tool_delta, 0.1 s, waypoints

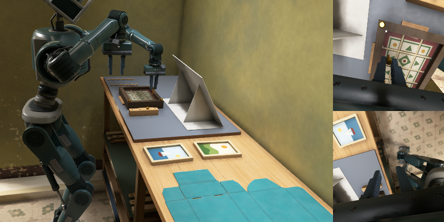R -170 403 1344, -1 100 1, -96 0 -28, 35. L -22 613 1810, 0 100 -1, -95 0 -31, 13. Base. Camera 1590, 3 38 92, 100 -8 0

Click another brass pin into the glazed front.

R500500500 L424485499499501500487 B500499500
